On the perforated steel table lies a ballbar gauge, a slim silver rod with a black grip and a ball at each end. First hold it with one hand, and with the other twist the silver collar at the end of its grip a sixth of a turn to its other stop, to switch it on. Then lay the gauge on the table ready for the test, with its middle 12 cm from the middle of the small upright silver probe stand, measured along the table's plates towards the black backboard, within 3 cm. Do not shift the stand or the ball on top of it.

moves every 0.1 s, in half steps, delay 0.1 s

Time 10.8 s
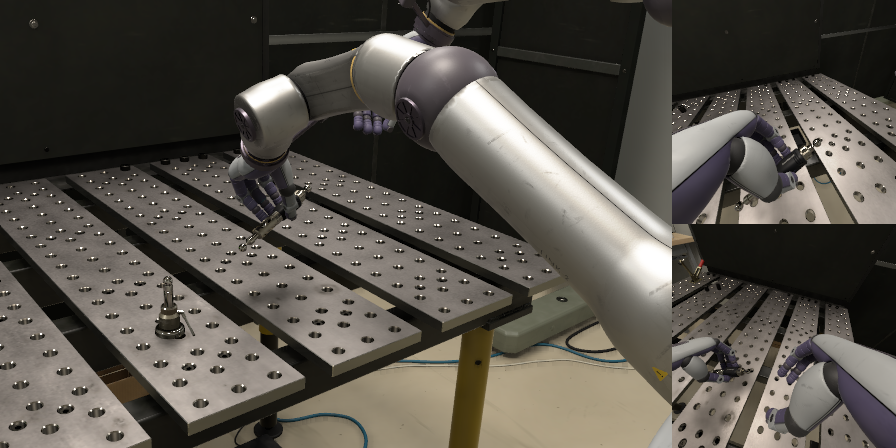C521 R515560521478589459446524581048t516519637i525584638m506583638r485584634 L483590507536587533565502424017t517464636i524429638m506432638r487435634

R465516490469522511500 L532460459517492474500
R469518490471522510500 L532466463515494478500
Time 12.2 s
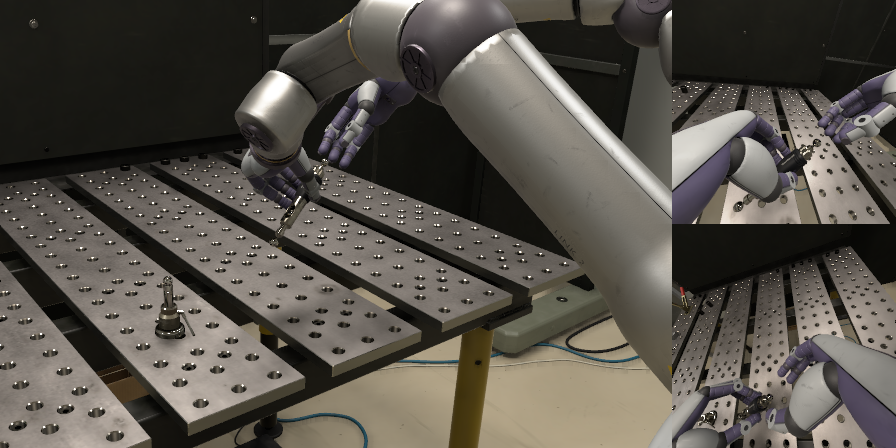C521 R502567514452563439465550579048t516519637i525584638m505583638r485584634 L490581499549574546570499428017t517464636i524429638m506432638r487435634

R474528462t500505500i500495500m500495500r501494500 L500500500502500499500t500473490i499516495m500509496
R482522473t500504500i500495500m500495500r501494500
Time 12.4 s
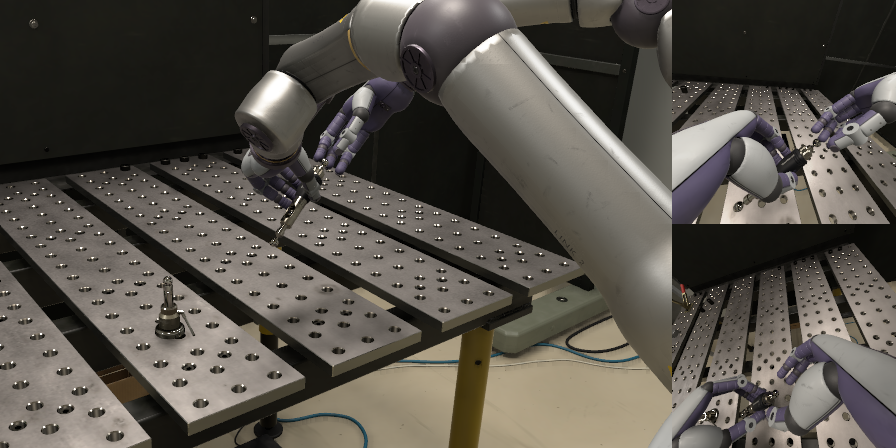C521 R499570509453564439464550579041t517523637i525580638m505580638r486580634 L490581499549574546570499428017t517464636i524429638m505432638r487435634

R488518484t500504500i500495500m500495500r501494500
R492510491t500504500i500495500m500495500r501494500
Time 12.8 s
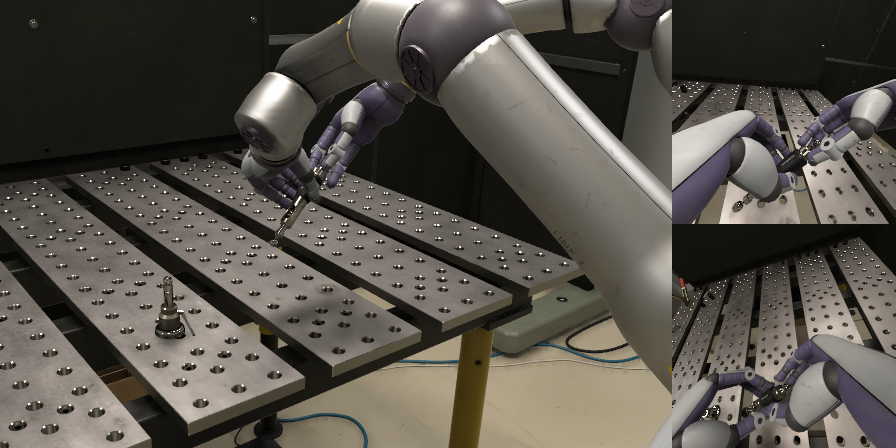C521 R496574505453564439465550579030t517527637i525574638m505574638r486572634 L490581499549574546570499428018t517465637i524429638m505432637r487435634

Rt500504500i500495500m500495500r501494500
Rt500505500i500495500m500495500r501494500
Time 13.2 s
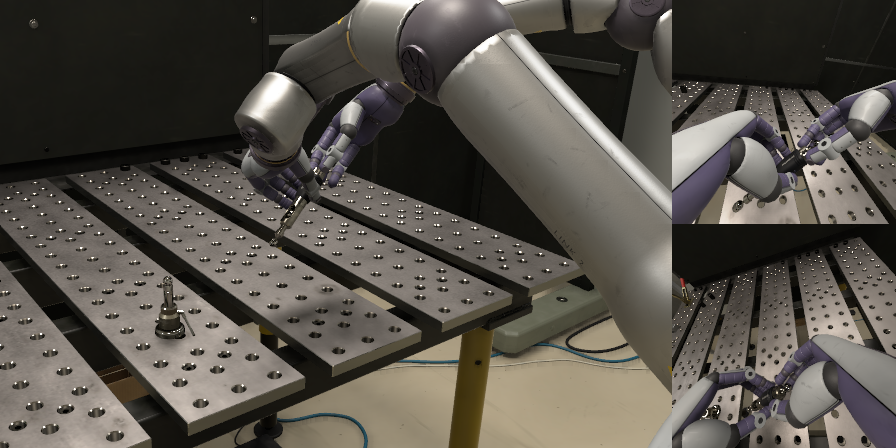C521 R496574505453564439464550579020t517532637i524569638m506568638r487565634 L490581499549574546570499428018t516465637i524430638m505432637r487435634

Rt500505500m500501499r501494500
Rt499505500
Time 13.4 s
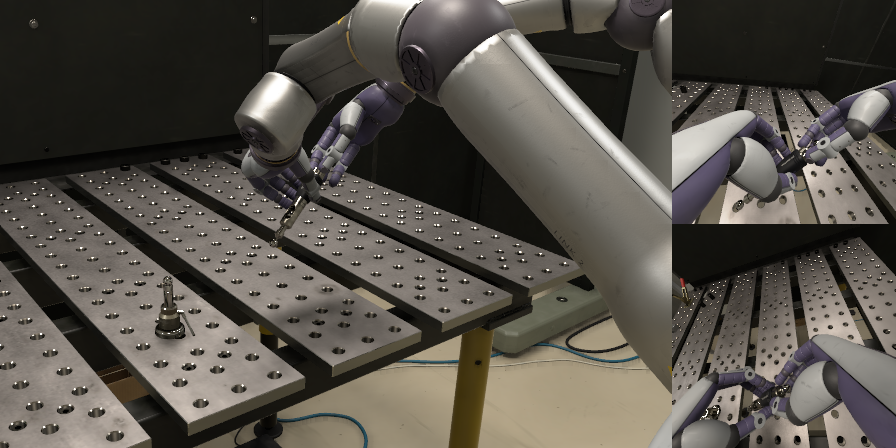C521 R496574505453564439465550579016t517535637i524569638m505566638r487561634 L490581499549574547570499428018t516465637i524430638m506432637r487435634

Rt500504498i500497499m500497499r500504500
Rt501513495i499492497m500493498
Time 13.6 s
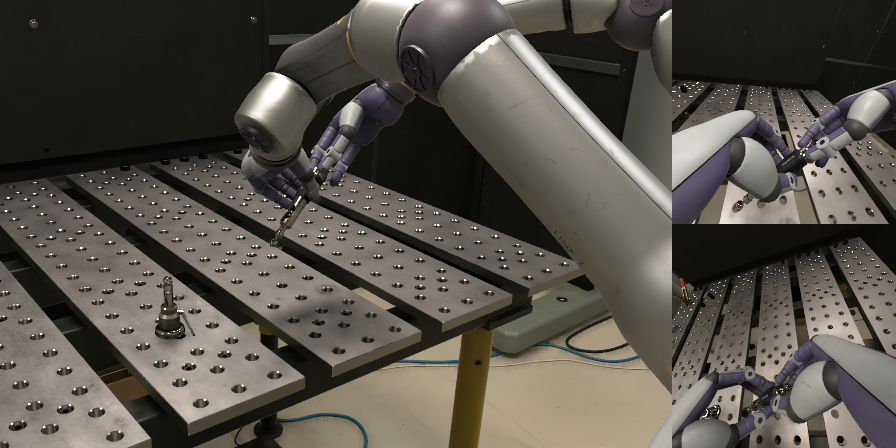C521 R496574505453564439464550579015t517537637i524570638m505568638r488557634 L490581499549574547570499428018t516465637i524430638m506432637r487435634

Rt502522491i499486495m500490496
Rt502523491m500490496
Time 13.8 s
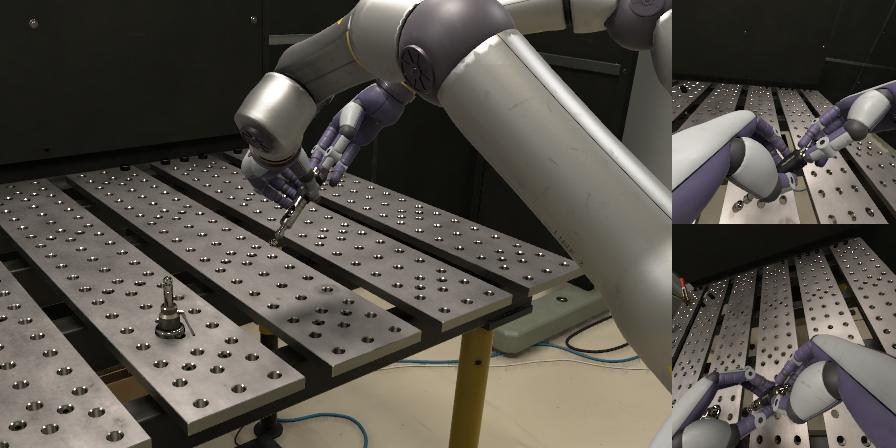C521 R496574505453564439464550579013t517538636i524569638m506567638r487561634 L490581499549574547570499428018t516465637i524430638m506432637r487435634

hold
Ri499487496
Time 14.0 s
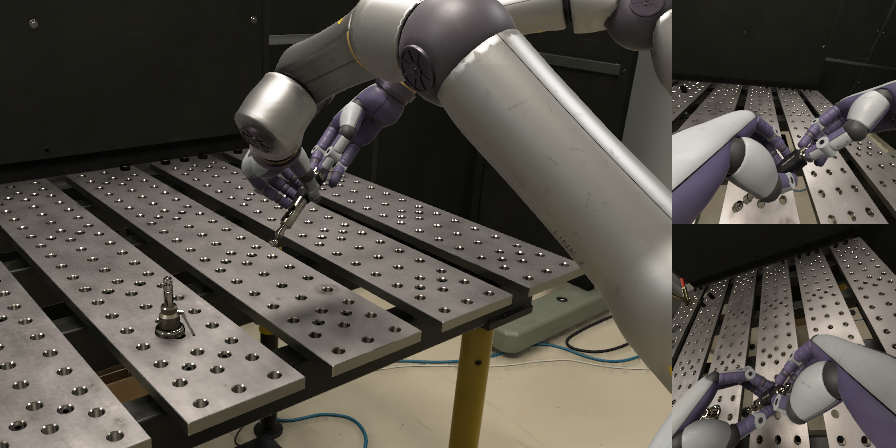C521 R496574505453564439465550579011t517539636i524568637m506566638r487563634 L490581499549574547570499428018t516465637i524430638m505432637r487435633

R500500500504496502500
R500500500514480517500
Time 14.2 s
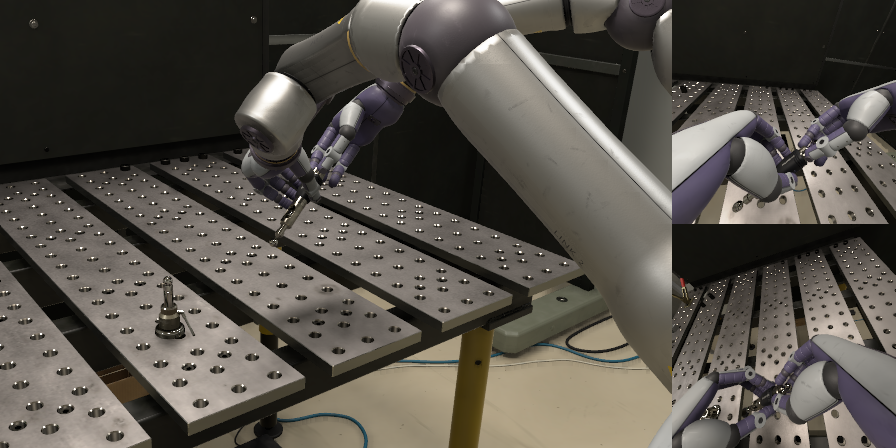C521 R496574505453564439465550579011t517539636i524568637m506566638r487563634 L490581499549574546570499428018t516465637i524430638m505432637r487435633

R503500501524464534500t502519493i499489496m500492497
R503502501530458540500t501516494i499491497m500493497
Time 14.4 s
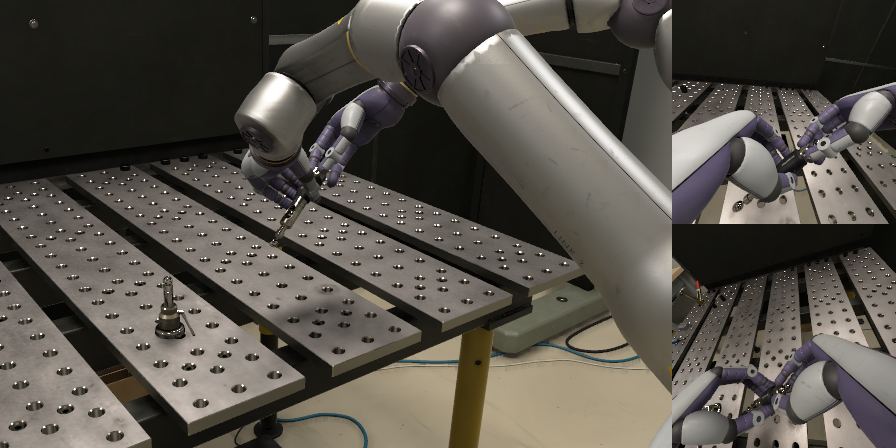C521 R496574505454564439453541578011t517539636i524568637m506566638r487563634 L490581499549574547570499428018t516465637i524430638m505432637r487436633

R503502501531458542500t502520493i499489496m500492497
R501502502530458540500t502522491i499488495m500491496
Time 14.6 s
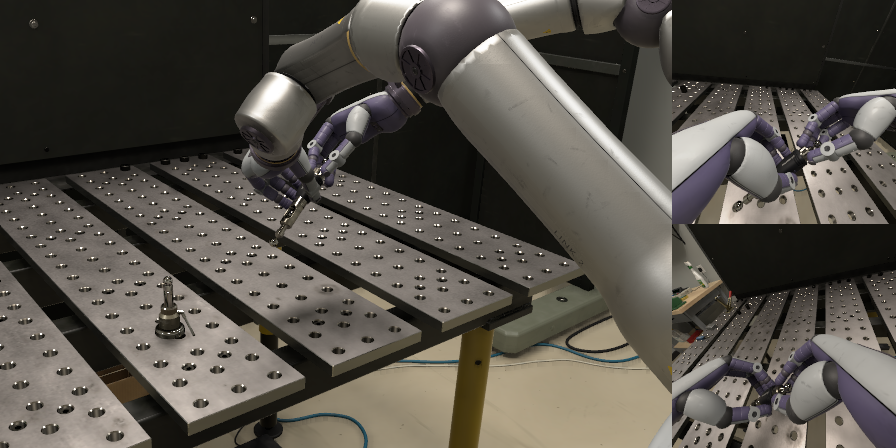C521 R496574505454564439435523573012t517539636i524568637m505566638r487563634 L490581499549574546570499428018t516465637i524430638m506432637r487436633

R501502502529458539500
R501502502530456540500
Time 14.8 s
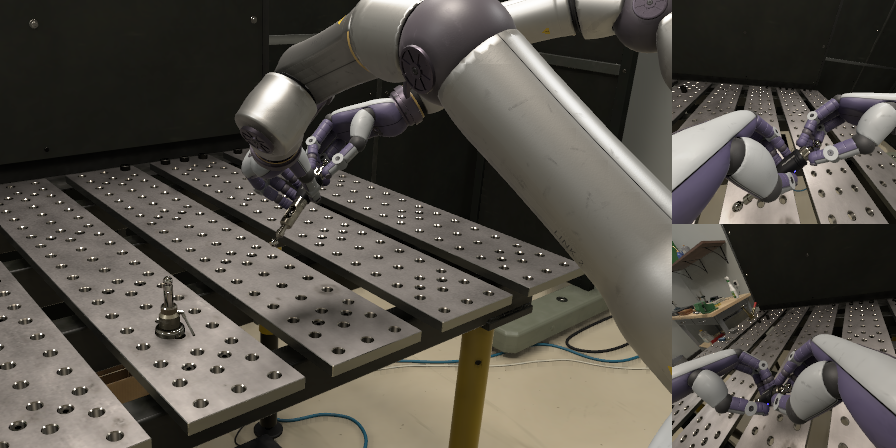C521 R496574505454565439423505563011t517539636i524568637m505566638r487563634 L490581499549574546570499428018t516465637i524430638m506432637r487436633

R502500503532454544500
R499500503531454547500
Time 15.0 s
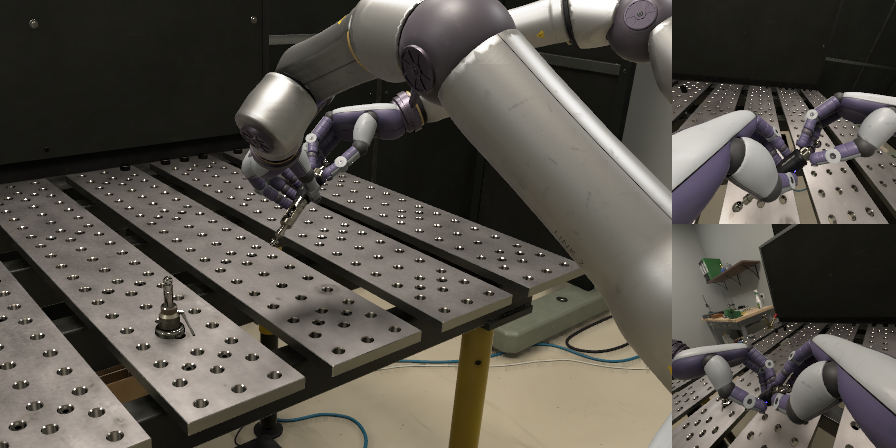C521 R496575505454565439414486549011t517540636i524568637m505566638r487563634 L490581499549574546570499428018t517465637i524430638m505432637r487436633

R499502503531454547500
R501502502523466533500
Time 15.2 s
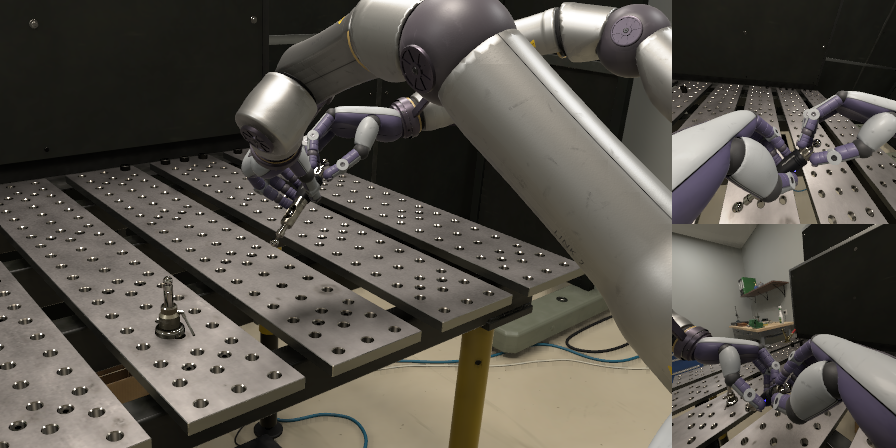C521 R496575506454565439411466531011t518540636i524568637m506566638r487563634 L490581499549574547570499428018t517465637i524430638m506432637r487436633

R501500502510484517500
Rt498521492i499486496
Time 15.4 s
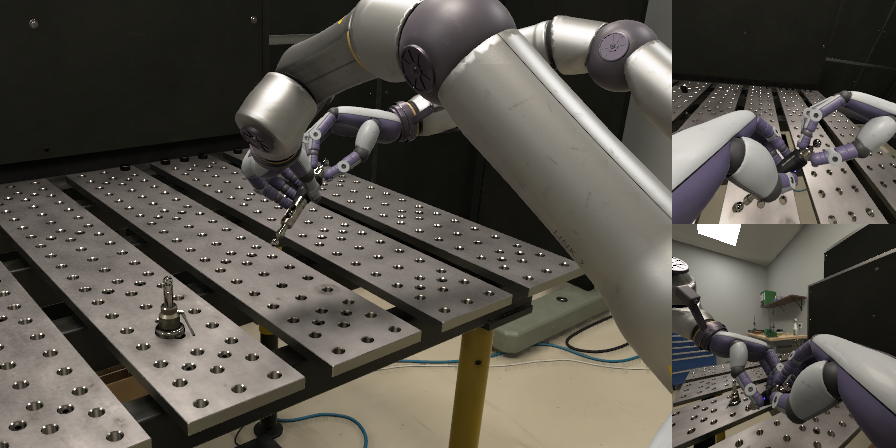C521 R497575506454565439413455518011t520540636i524569637m506565637r487563634 L490581499549574547570499428018t517465637i524430638m506432637r487436633

hold
Rt497519493i499487496
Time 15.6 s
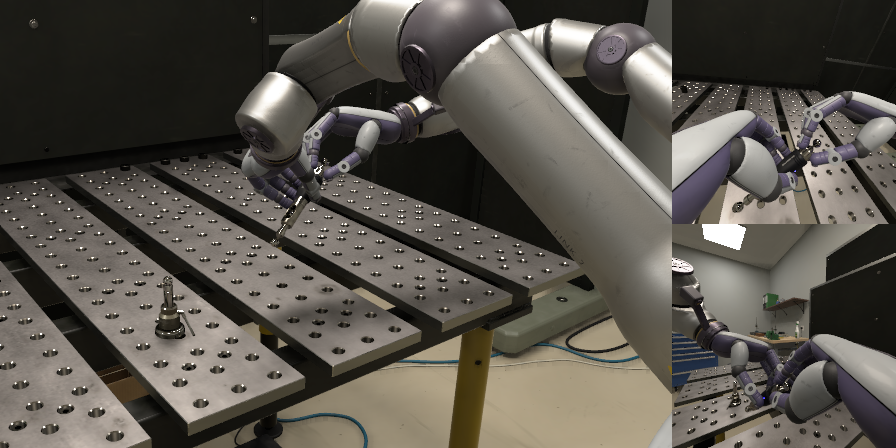C521 R497575506453564439413454518011t521540636i524569637m505565637r487563634 L490581499549574547570499428018t517465637i524430638m505432637r487436633

Rt498509497i500494498m500496499
R501496502t500500499i500500499m500501500
R503494505t500499500i500501500r500501500
